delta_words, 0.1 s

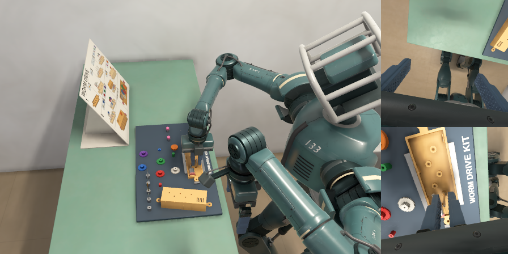R 44 1000 941, 0 100 0, 99 0 13, 13. L 125 720 530, 0 100 0, -11 0 99, 110. Base. Camera 1047, 1 66 75, 100 -2 0

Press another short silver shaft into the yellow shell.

R down 1 away 1 L right 0 B500500500
